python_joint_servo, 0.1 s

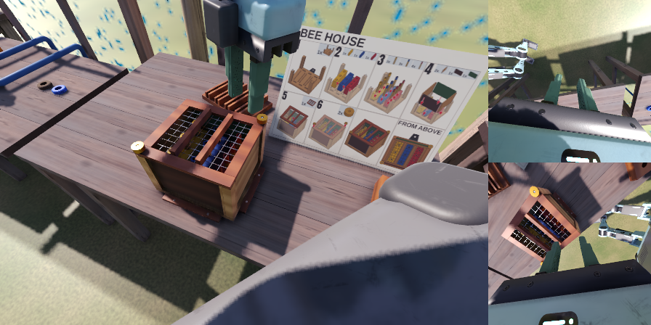R joints 158 41 -102 112 -57 91 151, 418 -164 301, 0 3 -100, -99 -14 -1, 36. L joints 149 62 -94 97 108 -111 -40, 469 384 315, 0 -1 -100, 97 22 0, 30. Torso joints 383. Base. Head -29 52. Camera 189 -37 479, 55 -30 -78, -48 -88 0
right.servo_j([2.751, 0.711, -1.776, 1.953, -1.000, 1.584, 2.633])
right.gripper.move(0.036)
left.servo_j([2.609, 1.090, -1.642, 1.684, 1.882, -1.934, -0.699])
left.gripper.move(0.030)
torso.move(0.383)
base.move(0.000, 0.000, 0.000)
head.move(-0.501, 0.899)

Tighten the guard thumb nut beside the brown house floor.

right.servo_j([2.732, 0.769, -1.713, 1.984, -0.997, 1.651, 2.643])
left.servo_j([2.608, 1.089, -1.643, 1.683, 1.880, -1.933, -0.700])
